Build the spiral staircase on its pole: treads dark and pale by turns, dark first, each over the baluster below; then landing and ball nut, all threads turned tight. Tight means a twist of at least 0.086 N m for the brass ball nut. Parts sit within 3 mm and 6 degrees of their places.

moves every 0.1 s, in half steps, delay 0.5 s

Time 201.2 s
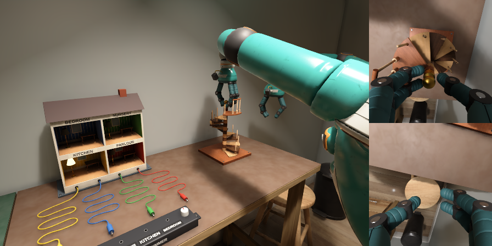C516 R604560486500600500424500565030t500476645i512523646m488523646e679503489 L545540465500600501434500575019t500519646i512483647m488483646e539489391

L502498499500386500500
L501500498500394500500
L500500500500434500500
L500500500500476500500
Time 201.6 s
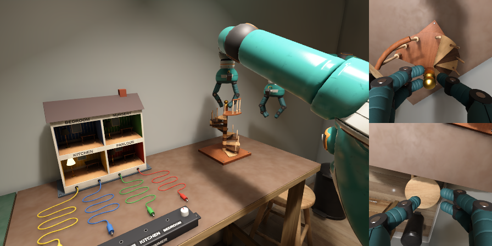C516 R604560486500600500424500565030t500476645i512523646m488523646e679503489 L545540465500600501400500500019t500519646i512483647m488483646e539487390

hold
hold
L500500500501498498500t500496500i500504500m500503500
L499500502502496501500t500495500i500505500m500504500
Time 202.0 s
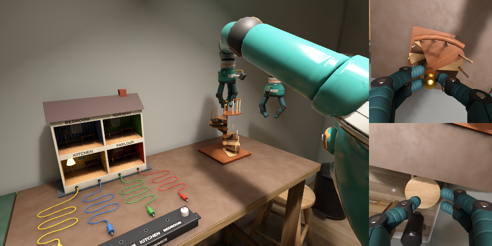C516 R604560486500600500424500565030t500476645i512523646m488523646e679503489 L545540464500600501432501426019t500519646i512483647m488483646e541484389

L499500502502494501500t500495500i500505500
Li500505500m500504500
Lt500500499i500505500m500504501
L500500500500506500500i500506500m500504501
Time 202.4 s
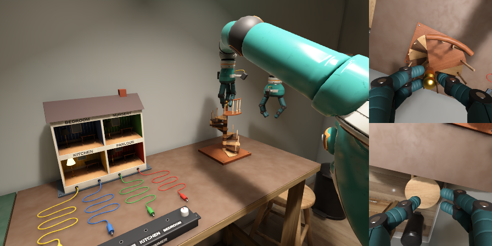C516 R604560486500600500424500565030t500476645i512523646m488523646e679503489 L545540464500600501441501419019t500518646i512483647m488483646e541483389

L500500500500524500500i500500499m500505500
L498500499498548499500m500506499
L498500499500576500500t500498500i500504499m500502499
L499500502500598500500t500494498i500509498m500504498
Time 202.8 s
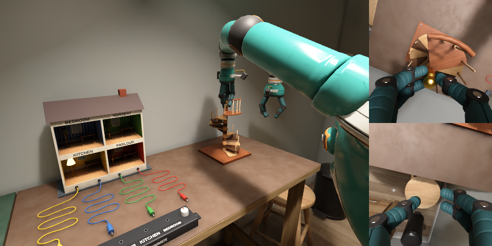C516 R604560486500600500424500565030t500476645i512523646m488523646e679503489 L545540465500600502444502417010t500515646i512488647m488487646e541483389

L500500500500608500500t500491496i500512496m500506497
L499500502500610500500t500491496m500507497
L498500501499610502500t500490496i500511496m500508497
L499500502501612502500t500489495i500511495m500508496
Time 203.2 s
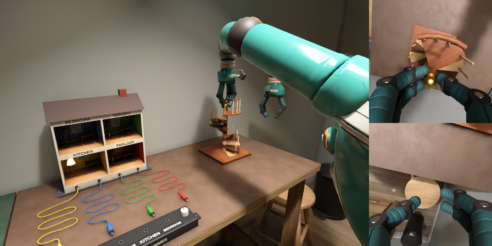C516 R604560486500600500424500565030t500476645i512523646m488523646e679503489 L545540465501600501424502435009t500516645i512488647m488491647e541484389

L499500502502612501500i500512495m500509496
L499500502500612500500
L499500504500610500500
L501500502500610500500
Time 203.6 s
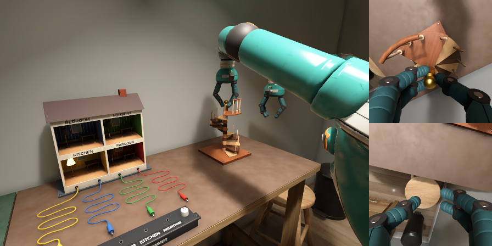C516 R604560486500600500424500565030t500476645i512523646m488523646e679503489 L545540465501600501400501509006t500515645i512490647m488491647e539487390

L501498502500612500500e502504501
L501500502502612501500
L501500502502610501500
L501498502500610500500
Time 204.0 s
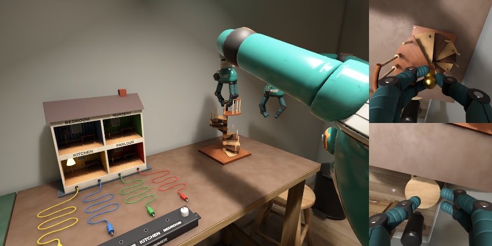C516 R604560486500600500424500565030t500476645i512523646m488523646e679503489 L545540465501600500440500580006t500514644i512490647m488492646e538490391

L503500503500612500500
L504500501500612500500
L502498501501612498500
L504498501501612498500
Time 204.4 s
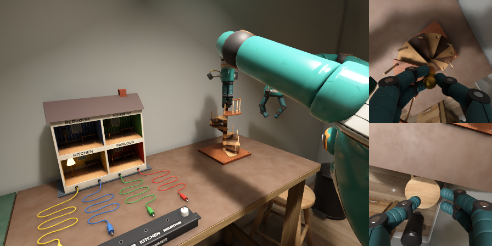C516 R604560486500600500424500565030t500476645i512523646m488523646e679503489 L545540465500600501518499598006t500514644i512491647m488492646e538491391

L504500501502612501500
L502500499502612501500
L502498499500612500500
L502500499498612499500
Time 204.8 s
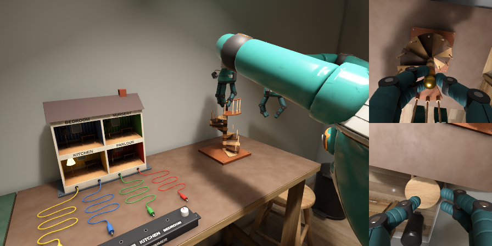C516 R604560486500600500424500565030t500476645i512523646m488523646e679503489 L545540465500600500585500553006t500514644i512491647m488492646e537493391

L502500499498612499500e500502500
L502498499501610498500
L501500498500612500500
L501500498500604500500
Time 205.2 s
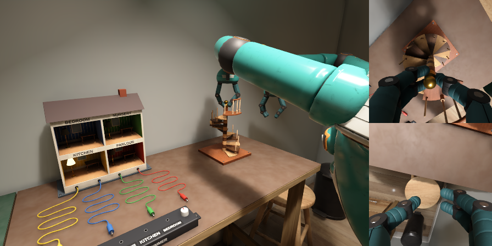C516 R604560486500600500424500565030t500476645i512523646m488523646e679503489 L545540465499600501596501473006t500514644i512491647m488492646e535495391

L501498498500564500500
L501498498498524499500
hold
hold
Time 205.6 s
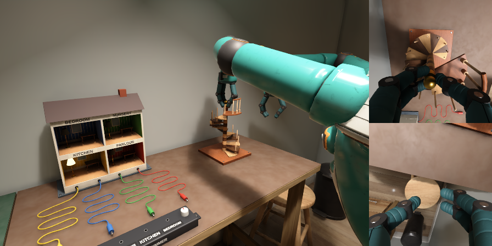C516 R604560486500600500424500565030t500476645i512523646m488523646e679502489 L545540464500600502544501410006t500514644i512491647m488492646e535496391

L502500499500502500500t500492497i500510496m500506498
Lt500497499i500503499m500502499
L502498499500492500500t500501500i500499500m500499500
L502500499500476500500t500502500i500498500m500498500
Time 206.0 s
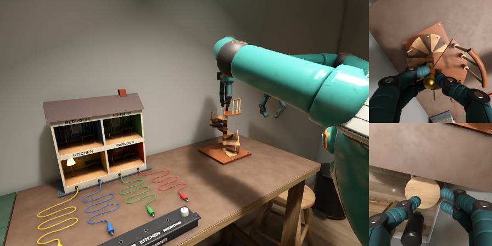C516 R604560486500600500424500565030t500476645i512523646m488523646e679502489 L545540464500600501506501400006t500514644i512491647m488492646e534497391

L502500499500440500500t500503500i500497500m500497500
L502500501500406500500t500504500i500496500m500497500
L502500501500390500500t500502500m500498499
L502500501500388500500t500499500
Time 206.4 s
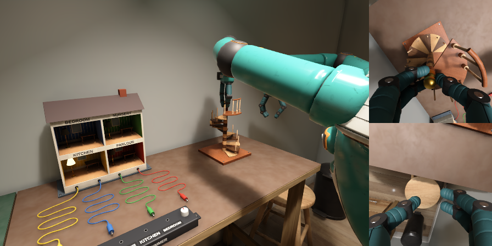C516 R604560486500600500424500565030t500476645i512523646m488523646e679502489 L545540464500600501505501400007t500515645i512490647m488491647e535497391

L502500501500388500500t500497500
L501500502500386500500e508488500
L499500502500384500500
L499500502500386500500m500501500
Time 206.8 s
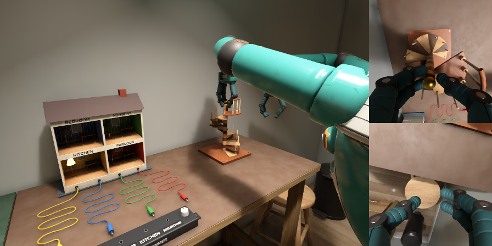C516 R604560486500600500424500565030t500476645i512523646m488523646e679502489 L546540464500600501554501416015t500518645i512487647m488486647e535496391

L499500502500388500500
L499500502500386500500t500501500i500497499m500497500
L499500502500386500500t500502500
L499500502500386500500m500497500
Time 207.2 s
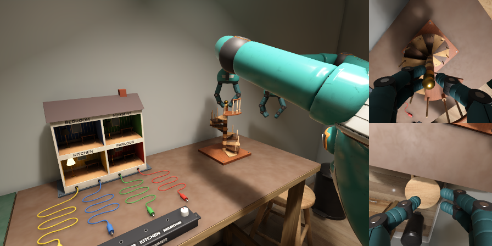C516 R604560486500600500424500565030t500476645i512523646m488523646e679502489 L546540465500600501599500485013t500516645i512485647m488485646e536494391

L499500502500386500500
L498500501500386500500
L498500499500388500500e504486495
L496498499500386500500t500501500
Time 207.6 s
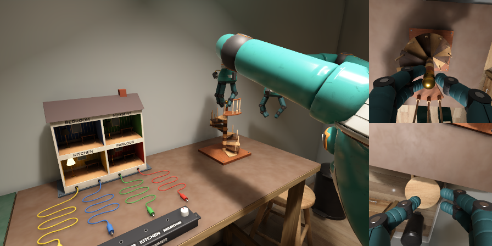C516 R604560486500600500424500565030t500476645i512523646m488523646e679502489 L546540465500600500576500565014t500516645i512484647m488485646e537493391

L498498499500386500500
L498500499500386500500
L499500498500386500500
L499500498500386500500
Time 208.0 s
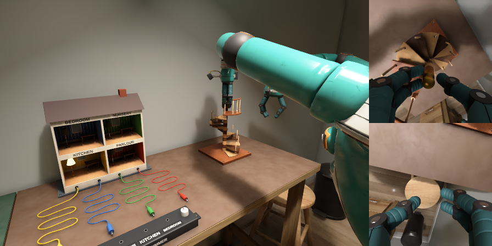C516 R604560486500600500424500565030t500476645i512523646m488523646e679502489 L545540465501600500502500600018t500518645i512482646m488483646e538492392

L501500498500388500500
L499500498500386500500
L499500498500386500500
L501500498500386500500
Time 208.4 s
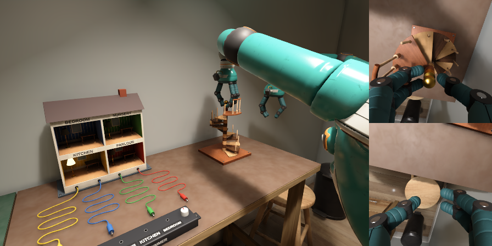C516 R604560486500600500424500565030t500476645i512523646m488523646e679503489 L545540465501600501426500567019t500518645i512482646m488483646e539489391

L500500500500386500500e511482497
L502500499500396500500
L501500498500434500500
L500500500
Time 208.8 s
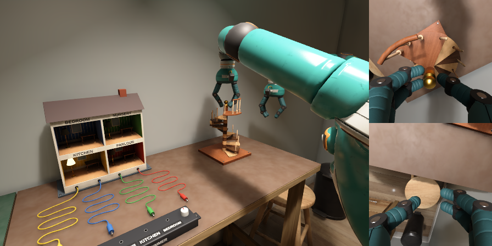C516 R604560486500600500424500565030t500476645i512523646m488523646e679503489 L545540465500600501401501489019t500519645i512482646m488483646e539487390

L500500500501496498500
L500500500
Lt500497500i500504500m500503500
L500500500500498500500m500504500
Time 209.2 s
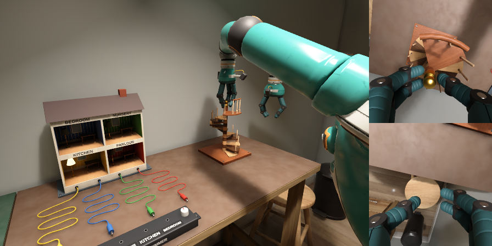C516 R604560486500600500424500565030t500476645i512523646m488523646e679502489 L545540465500600502437501422019t500519645i512482646m488483646e541483389

L500500500498496499500t500497500i500504500m500504500
L500500500498494499500t500497500i500504500m500504500
Lt500497500i500504500m500504500
Lt500497500i500504500m500504500
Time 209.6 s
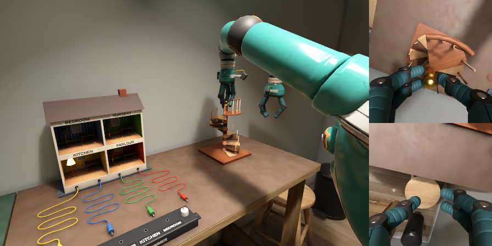C516 R604560486500600500424500565030t500476645i512523646m488523646e679502489 L545540465501600502441502419019t500518645i512482646m488483646e541483389

L500500500500506500500t500502500i500505500m500505500
L500500500499526502500t500492497i500507497m500506497
L500500500499548502500t500482491i500513493m500513493
L500500500500576500500t500474486i500519490m500519490
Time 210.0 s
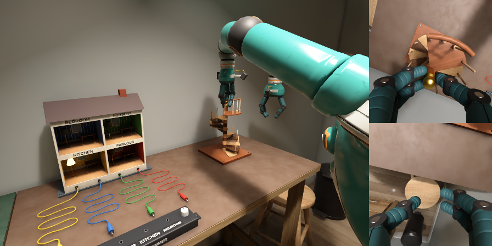C516 R604560486500600500424500565030t500476645i512523646m488523646e679502489 L545540464501600501444501417011t500515645i512487646m488487646e541483389

L499500502501598498500m500518491
L499498502500608500500
L501498502502610501500
L501498502500610500500
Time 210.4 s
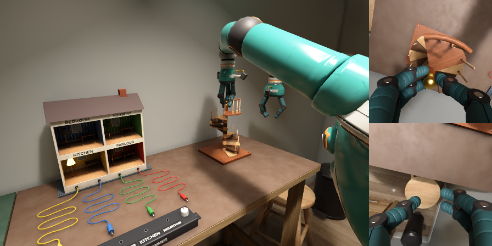C516 R604560486500600500424500565030t500476645i512523646m488523646e679502489 L545540465500600501433501426007t500514645i512490646m488490646e541484389

L501498502500612500500
L501498502500612500500
L502498501500610500500
L504498501500610500500
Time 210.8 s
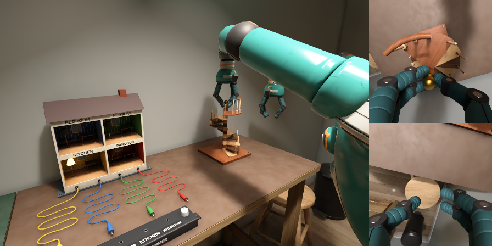C516 R604560486500600500424500565030t500476645i512523646m488523646e679502489 L545540465500600501401500489004t500512644i512491646m488491645e540486390

L504498501502612501500
L504498501502612501500
L504498501500610500500
L504498501500610500500
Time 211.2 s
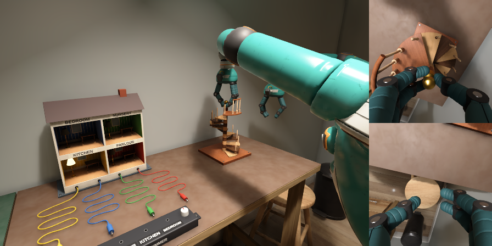C516 R604560486500600500424500565030t500476645i512523646m488523646e679502489 L545540465501600500425500566004t500512644i512491646m488491645e539489391

L502498499500612500500
L502498499500612500500e497500495
L502498499500610500500
L502498499500612500500
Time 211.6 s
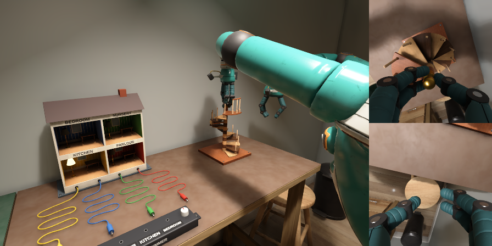C516 R604560486500600500424500565030t500476645i512523646m488523646e679502489 L545540465500600501498499600004t500512644i512490646m488491645e537491391

L502498499500612500500
L501498498500612500500
L501498498501610498500
L501498498501610498500
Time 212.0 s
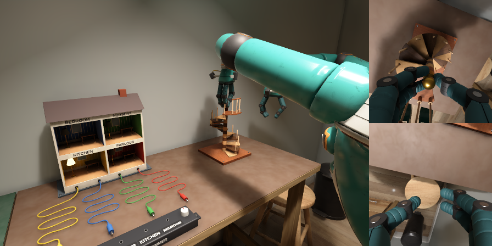C516 R604560486500600500424500565030t500476645i512523646m488523646e679502489 L546540465500600501572499569004t500512644i512490646m488490645e537493391

L501498498500612500500
L501498498500612500500
L499498498500612500500
L498498499500612500500
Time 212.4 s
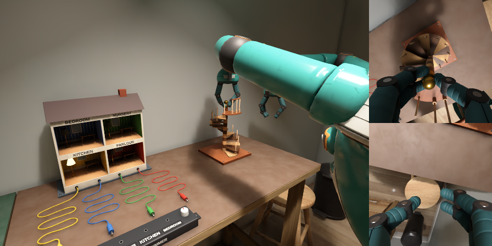C516 R604560486500600500424500565030t500476645i512523646m488523646e679503489 L546540465500600501600500493004t500512644i512490646m488491645e536494391

L498498499500606500500
L500498500501566498500
L504498501501524498500
L504498501i500521490
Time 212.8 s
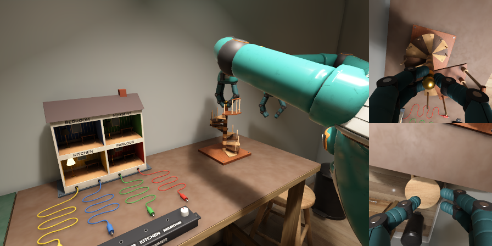C516 R604560486500600500424500565030t500476645i512523646m488523646e679503489 L546540464500600501563501422004t500512644i512490646m488491645e535496391

hold
Lt500483491i500516493m500510495
L504498501500498500500t500494497i500506498m500503498
L504498501500496500500t500501500i500499500m500499500
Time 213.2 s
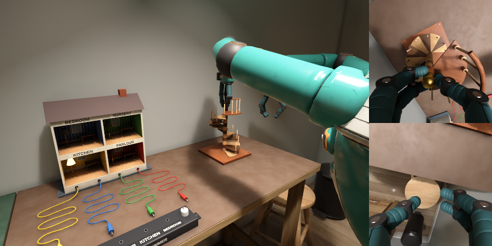C516 R604560486500600500424500565030t500476645i512523646m488523646e679503489 L545540464501600501507501400003t500511644i512488646m488495644e534497391

L504496501500492500500t500502500i500498500m500498500
L504496501500492500500t500503500i500497500m500497500
L506496502500494500500t500503500i500496500m500496500
Lt500510501i500490500m500485501
Lm500482501
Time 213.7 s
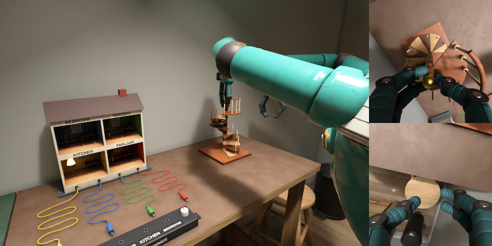C516 R604560486500600500424500565030t500476645i512523646m488523646e679503489 L545540464501600501507501400003t500512644i512488646m488494645e534497391

Lt500506501i500494500m500483501
Li500498500m500494501
L498498499m500500501
L498480499m500503500
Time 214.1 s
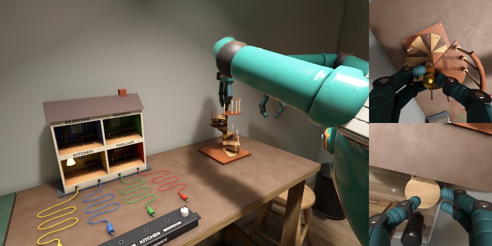C516 R604560486500600500424500565030t500476645i512523646m488523646e679503489 L545540464501600501511501401010t500515644i512484647m488491645e534497391

L499456498t500501500
L500430487500496500500
L496414472500488500500m500501500
L492416445500474500500
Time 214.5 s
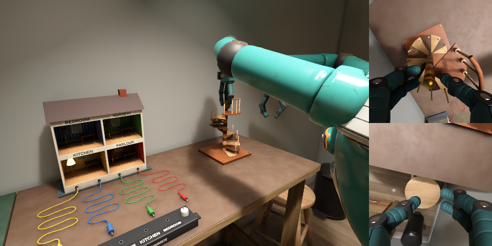C516 R604560486500600500424500565030t500476645i512523646m488523646e679503489 L546540464501600501511501401031t500523645i512477647m488474646e535497391

L488432421500464500500e451450435
L485468406500460500500e436454416
L486500402498462499500e432474408
L488522417498472499500e442494424
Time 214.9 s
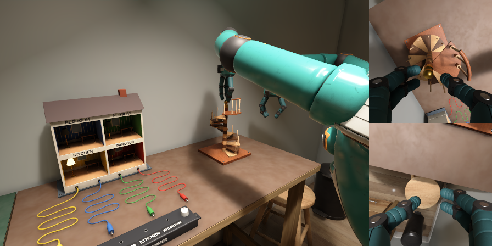C516 R604560486500600500424500565030t500476645i512523646m488523646e679503489 L545531463501600501513501401030t500524645i512477647m488476646e536492391

L491524439498486499500
L495518467499494498500
hold
hold
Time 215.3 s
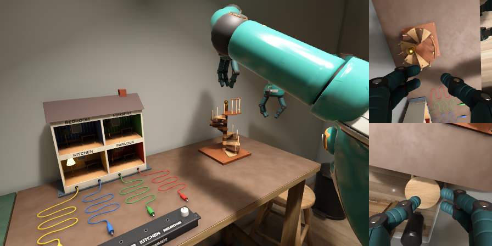C516 R604560486500600500424500565030t500476645i512523646m488523646e679503489 L543517448500600502536502407030t500524645i512477647m488477646e527482377

hold
hold
hold
hold
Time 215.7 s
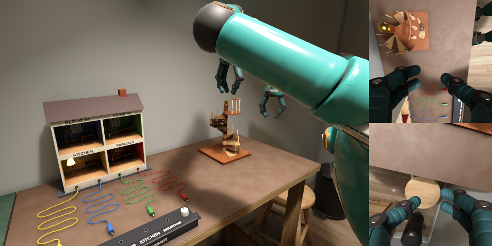C516 R604560486500600500424500565030t500476645i512523646m488523646e679502489 L541521434500600502548501412030t500524645i512477647m488477646e517482364

hold
hold
hold
hold
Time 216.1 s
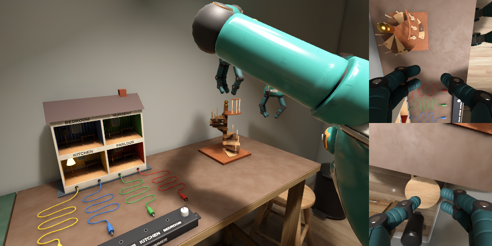C516 R604560486500600500424500565030t500476645i512523646m488523646e679502489 L541521434501600501548501412030t500524645i512477647m488477646e517482365

hold
hold
hold
hold
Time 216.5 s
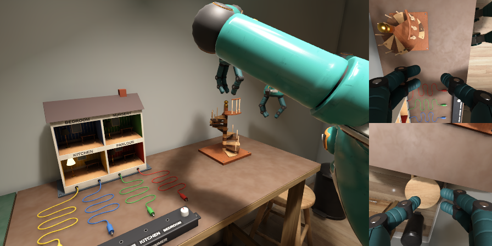C516 R604560486500600500424500565030t500476645i512523646m488523646e679502489 L541521434501600501548501412030t500524645i512477647m488477646e517482365

hold
hold
hold
hold
